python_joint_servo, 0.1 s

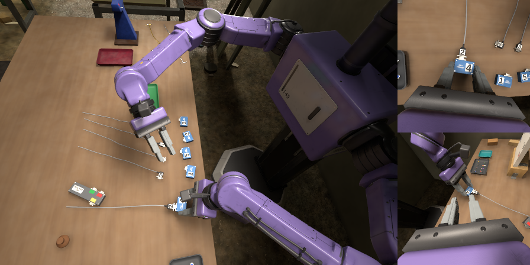R joints 97 17 78 57 131 84 -105, 581 46 170, -25 78 -57, 95 31 0, 27. L joints 98 56 72 115 50 63 29, 550 167 44, 48 -19 -86, -37 -93 0, 44. Torso joints 663. Camera 625 302 705, -25 -48 -84, -95 30 11
right.servo_j([1.696, 0.294, 1.366, 0.989, 2.291, 1.461, -1.838])
right.gripper.move(0.027)
left.servo_j([1.704, 0.979, 1.258, 2.009, 0.864, 1.104, 0.510])
left.gripper.move(0.044)
torso.move(0.663)

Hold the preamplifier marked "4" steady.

left.servo_j([1.712, 1.051, 1.281, 2.016, 1.037, 0.990, 0.258])
left.gripper.move(0.034)
